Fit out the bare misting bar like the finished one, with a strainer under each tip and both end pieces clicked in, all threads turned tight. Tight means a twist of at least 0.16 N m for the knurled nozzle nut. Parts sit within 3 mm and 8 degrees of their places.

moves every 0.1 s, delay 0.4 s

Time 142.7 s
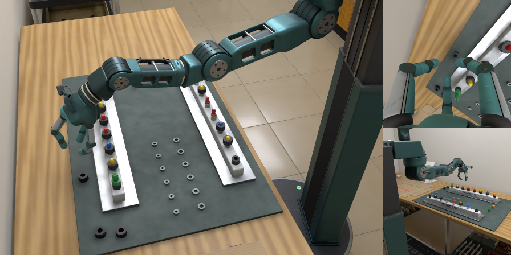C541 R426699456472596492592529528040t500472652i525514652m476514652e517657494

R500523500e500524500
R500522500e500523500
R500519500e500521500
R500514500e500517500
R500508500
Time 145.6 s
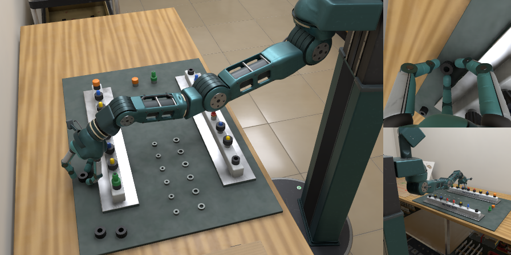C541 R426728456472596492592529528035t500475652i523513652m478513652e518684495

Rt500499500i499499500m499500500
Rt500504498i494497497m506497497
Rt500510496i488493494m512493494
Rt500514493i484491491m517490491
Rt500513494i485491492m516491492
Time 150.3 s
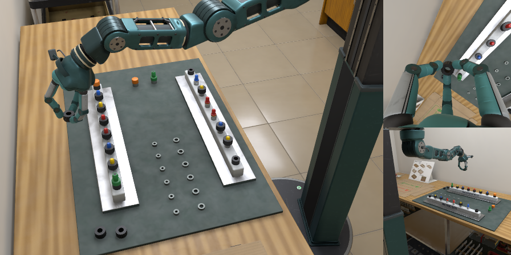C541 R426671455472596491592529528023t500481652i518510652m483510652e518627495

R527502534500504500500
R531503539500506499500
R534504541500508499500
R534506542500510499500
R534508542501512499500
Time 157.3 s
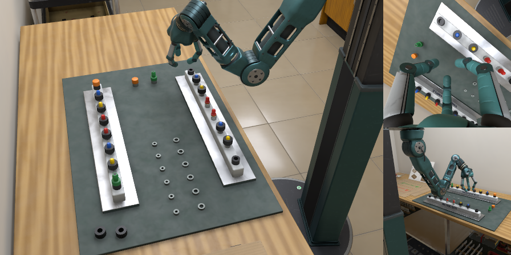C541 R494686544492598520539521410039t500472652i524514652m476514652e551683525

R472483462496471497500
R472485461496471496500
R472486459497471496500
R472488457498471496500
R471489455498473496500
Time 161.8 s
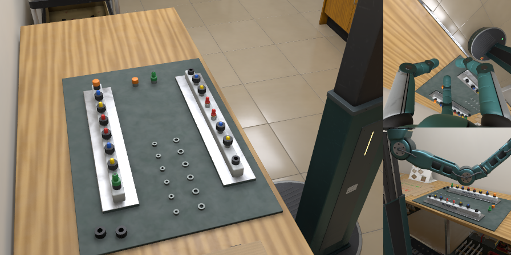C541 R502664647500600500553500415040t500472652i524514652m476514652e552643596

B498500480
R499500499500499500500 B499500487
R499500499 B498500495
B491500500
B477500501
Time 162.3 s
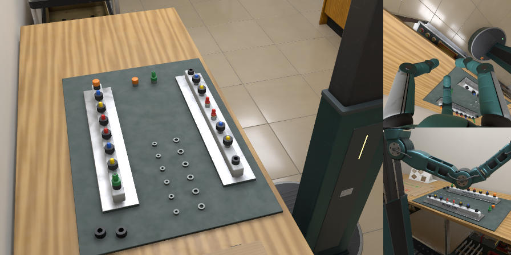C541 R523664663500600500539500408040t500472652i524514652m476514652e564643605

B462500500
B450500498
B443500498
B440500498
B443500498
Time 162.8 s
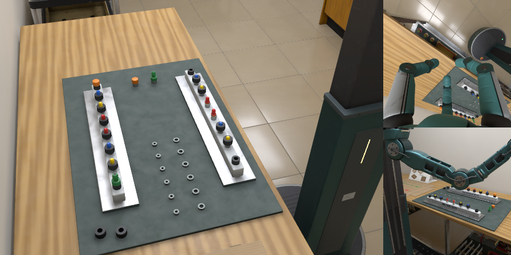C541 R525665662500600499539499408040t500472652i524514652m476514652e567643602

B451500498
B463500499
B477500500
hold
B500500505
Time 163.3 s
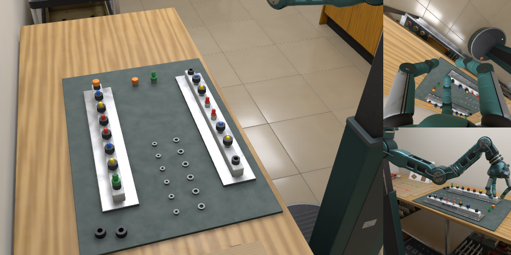C541 R535663632500600500538500408040t500472652i524514652m476514652e576643574

B502500513
B502500523
R499498497 B502500530
B502500536
B502500542
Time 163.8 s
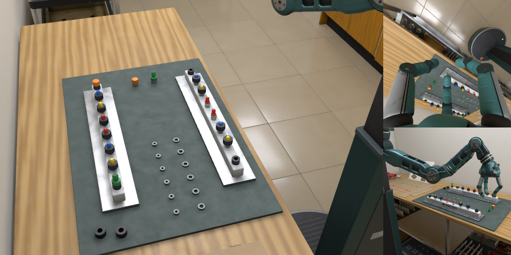C541 R538664622500600500538500408040t500472652i524514652m476514652e580643564

B502500548
R499502501 B503501554
R499501500 B504501559
B504501564
B504501569
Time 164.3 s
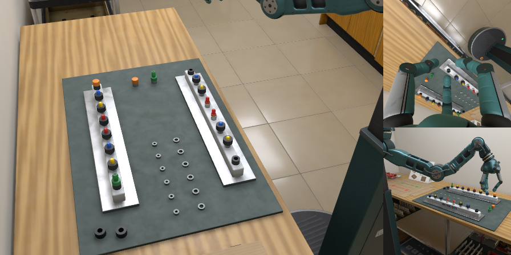C541 R521664609500600500550500413040t500472652i524514652m476514652e571643558

B504501574
R500500499 B505501577
B505501580
B505501582
B505501584
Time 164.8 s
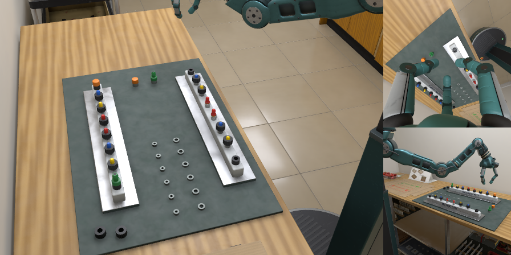C541 R494664581500600500569500427040t500472652i524514652m476514652e555643543

B505501585
B505501585
B505501585
B505501584
B504501582
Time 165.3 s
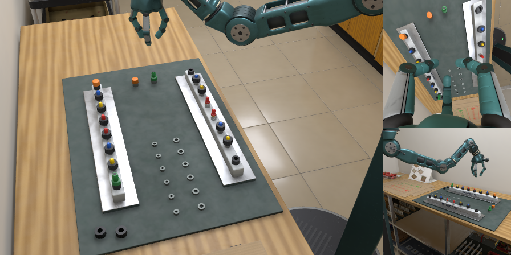C541 R470664536500600500587500451040t500472652i524514652m476514652e540643519

B504501579
B504501577
B504501572
B504501569
B504501564
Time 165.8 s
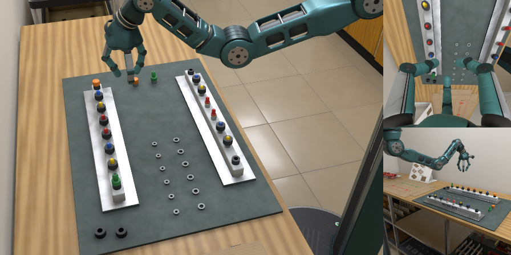C541 R461664490500600500597500478040t500472652i524514652m476514652e532643490

B504501559
R500499501 B503501553
B502501546
B502501540
R500500501 B502501534
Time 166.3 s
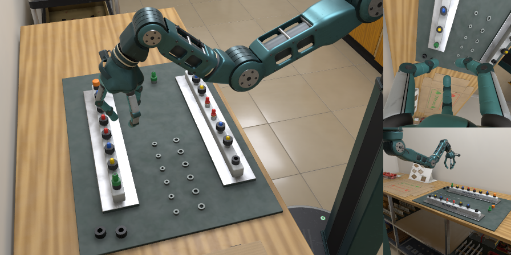C541 R465664442500600500600500507040t500472652i524514652m476514652e533643464

B501501527
B500501519
R500500501 B500501512
R500499502
hold
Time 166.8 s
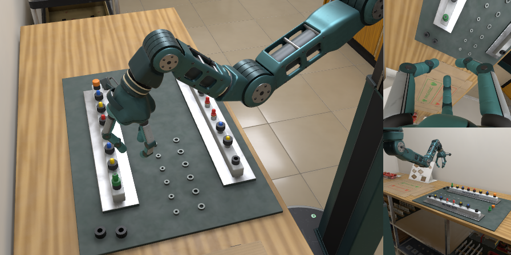C541 R473664419500600500598500521040t500472652i524514652m476514652e537643449

hold
hold
hold
B500500500
hold
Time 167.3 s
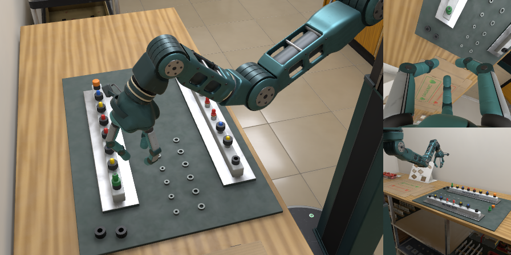C541 R475664413500600500597500525040t500472652i524514652m476514652e539643446

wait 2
R493504498t500501500i499499500m501499500
R486511496500499500500t500505498i493496498m507496498
R480522494500498502500t500501500i499499500m501499500
R478532493499497503500t500506499i493496498m507496498
R478539493499495503500t500499501i502501501m498501501
R480542494499495504500
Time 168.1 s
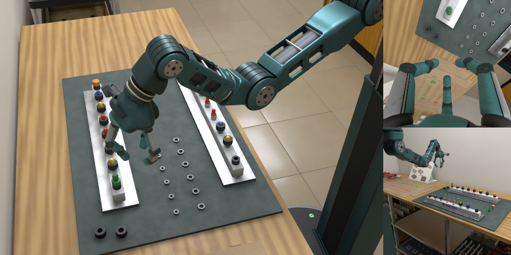C541 R475664413500600500597500525040t500472652i524514652m476514652e538643446

R484541496498496504500
R488537497498497503500
R492528498499498502500
R495518498
R497508499
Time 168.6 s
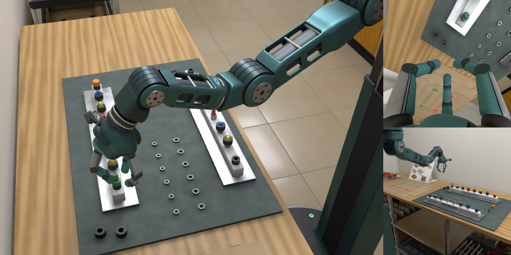C541 R464679410497600499595503530030t500476652i520512651m480512651e537642447

hold
R500500500
hold
hold
R500504500e500505500
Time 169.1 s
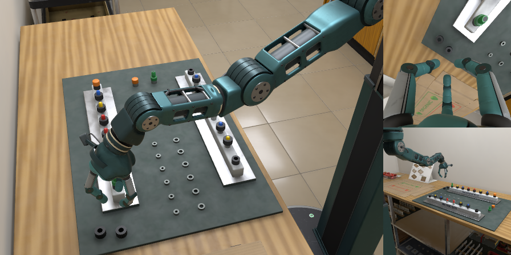C541 R459694408494600498594506534035t500474652i522513652m478513652e537641448

R500511500e500513500
R500519500e500520500
R500525500e500523500
R500529500e501523500
R500526500e501522500
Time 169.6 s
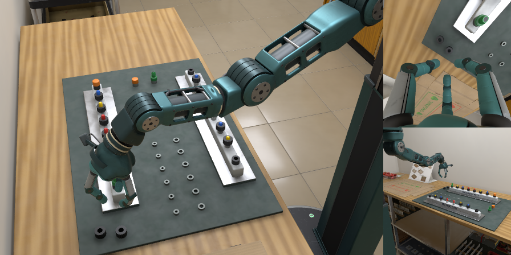C541 R459695408494600497594507534035t500474652i522513652m478513652e537642448

R500522500e500522500
R500520500e500523500
R500521500e500523500
R500521500e500523500
R500516500e500521500
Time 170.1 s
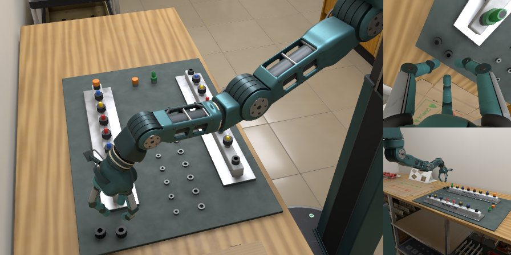C541 R459708408494600498594507534035t500474652i522513652m478513652e537654448

R500507500
hold
hold
hold
hold
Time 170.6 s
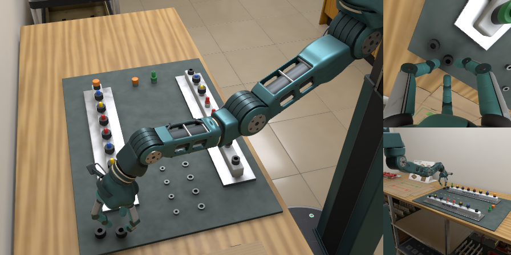C541 R459719408494600497594507534035t500474652i522513652m478513652e537666448

hold
hold
hold
R500506500
R500513500
R501518500
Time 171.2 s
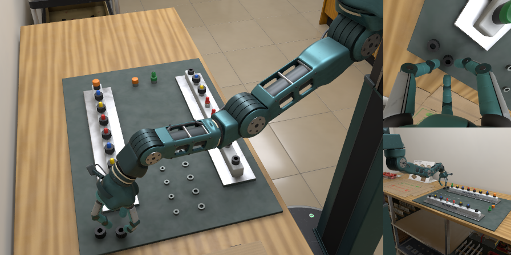C541 R459719408494600497594507534035t500474652i522513652m478513652e537666448

R500519500
R500516500
R500510500
R500505500
hold
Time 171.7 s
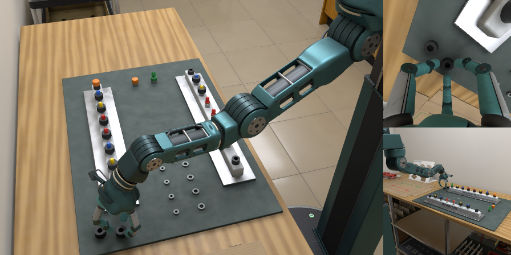C541 R459724408494600497594507534035t500474652i522513652m478513652e537667448

hold
Rt500502500i498499500m502499500
Rt500505500i496498500m504498500
hold
Rt500505500i496498500m504498500
Rt500505500i496498500m504498500
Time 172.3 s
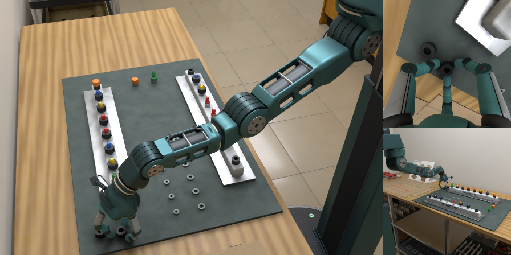C541 R459728408494600497594507534035t500474652i522513652m478513652e537666448

Rt500501500i499500500m501500500
Rt500504498i493496497m506496497
Rt500509495i487493493m512493493
Rt500513494i483490491m516491491
hold
Ri485491492
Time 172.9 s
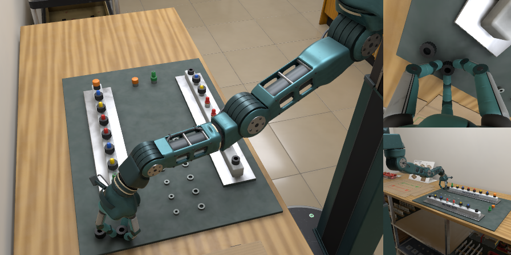C541 R459728408494600498594507534026t500480653i520511653m481511653e537666448

hold
hold
R500498500
R500492500e501494500
R500484500e500485500
R500476500e501481500
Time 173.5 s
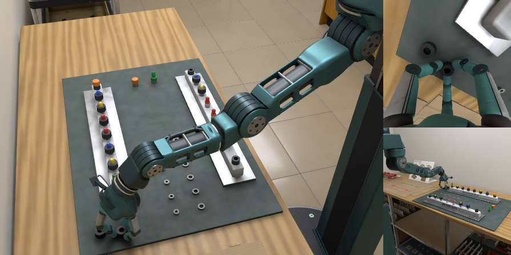C541 R459728408494600497594507534023t500481652i518510652m483510651e537666448

R501475501e501482500
R501477501e501481500
R500479500e500479500
R500482500e500480500
R500481500e500480500
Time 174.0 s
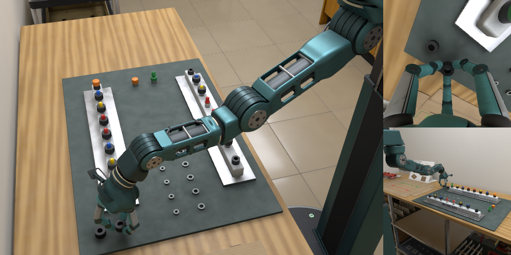C541 R459721408494600497594507534023t500481652i518510652m483510651e537661448

R500481500e500480500
R500483500e500480500
R500490500e500482500
Re500489500
R500500500
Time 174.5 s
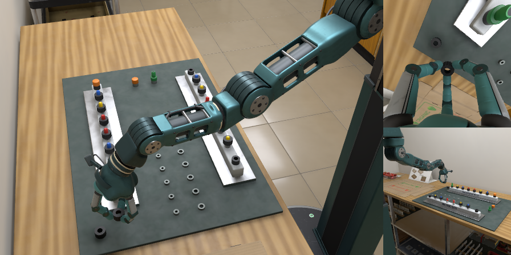C541 R459711408494600497594507534023t500481652i518510652m483510651e537651448

hold
hold
hold
R502498510499503496500
R504498522497507492500
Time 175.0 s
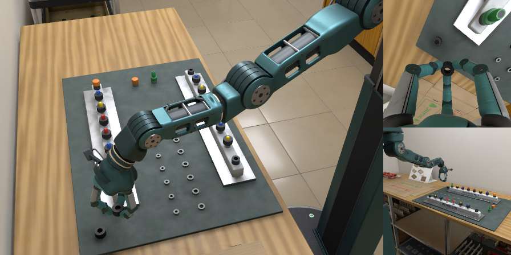C541 R459706408494600497594507534023t500481652i518510652m483510652e537644448

R508497534495511488500
R513496542495512487500
R519496544497510489500
R523498543500507493500
R524500542502506497500
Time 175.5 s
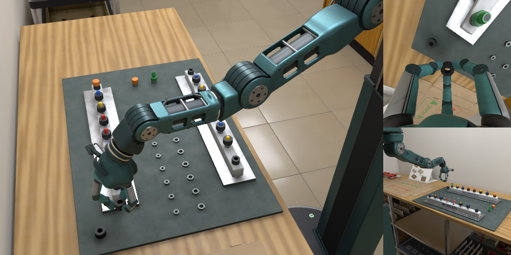C541 R460706412499600496596502529023t500481652i518510652m483510652e536645450

R524501542503506500500
R522501542504506502500
R521501544504506503500
R520501545504506503500
R519501544504507502500
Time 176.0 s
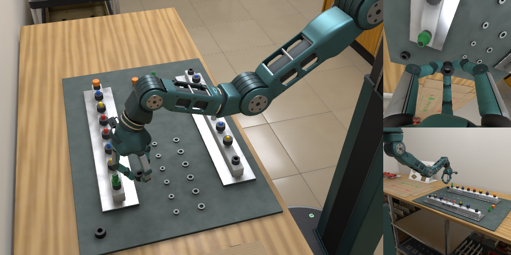C541 R471704437512599491599489512023t500481652i518510652m483510651e541662464

R519500544504508502500
R519499543503509503500
R519499544503510503500
R519500544502510502500
R519500544502510502500
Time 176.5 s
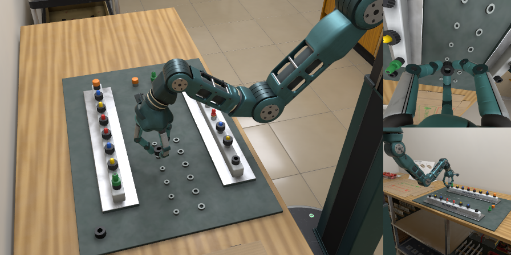C541 R482705460506600496600494499023t500481652i518510652m483510651e552677474

R520499543502511502500
R520499543502511502500
R521499543502511502500
R522499542502512502500
R523499541502513501500
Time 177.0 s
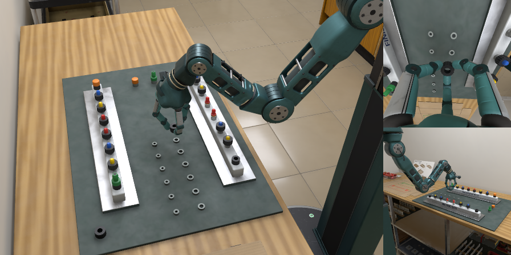C541 R492704484500600499598500480023t500481652i518510652m483510651e562685483

R524499541501513501500
R524499541501513501500
R523499537501512501500
R522499532501512501500
R518499525501510501500
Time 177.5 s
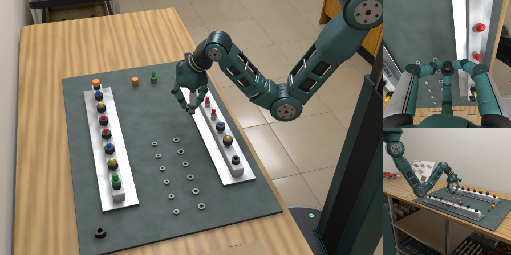C541 R504704507496600502591504459023t500481652i518510652m483510651e571689491

R514500519501507500500
R508500510501504500500
R502500503
R499500500
hold
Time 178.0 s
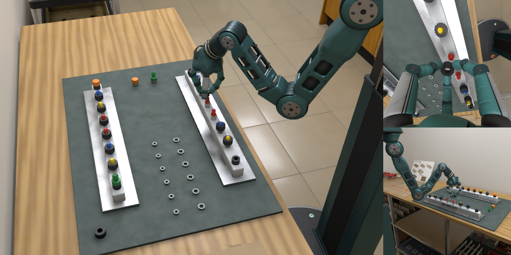C541 R515703523494600504581507442023t500481652i518510652m483510651e578692495

R500501500
R500507499
R500514499
R500516499
R500514500
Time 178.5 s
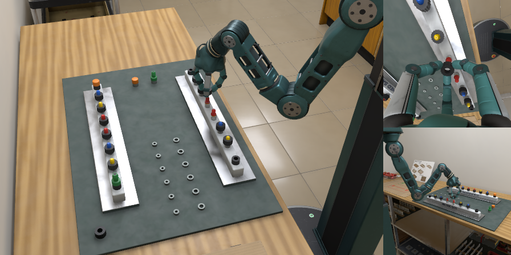C541 R517703526494600505579507439023t500481652i518510652m483510652e579692496

R500511500
R501510500
R500509500
R500508500
R500505500
